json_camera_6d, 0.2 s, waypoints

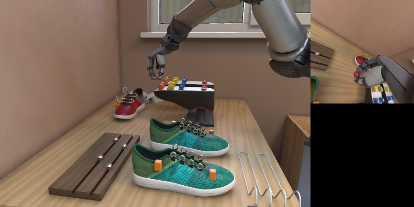R 5 -97 912, 0 96 27, -73 -18 66, 12, tips 11 26 105, 21 52 106, 5 51 105, -8 35 48. Base. Camera 382, 0 -96 -27
{"arm": {"position": [0.005, -0.097, 0.912], "rotation": [-0.680, 0.193, -0.707, -0.733, -0.181, 0.655], "gripper": 0.012, "thumb": [0.011, 0.026, 0.105], "index": [0.021, 0.052, 0.106], "middle": [0.005, 0.051, 0.105], "ring": [-0.008, 0.035, 0.048]}, "base": [0.000, 0.000, 0.000]}

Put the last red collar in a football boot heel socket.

{"arm": {"position": [0.059, -0.120, 0.977], "rotation": [-0.792, 0.167, -0.588, -0.611, -0.217, 0.761], "gripper": 0.000, "thumb": [0.014, 0.039, 0.101], "index": [0.019, 0.043, 0.103], "middle": [0.005, 0.046, 0.103], "ring": [-0.008, 0.035, 0.048]}, "base": [0.000, 0.000, 0.000]}
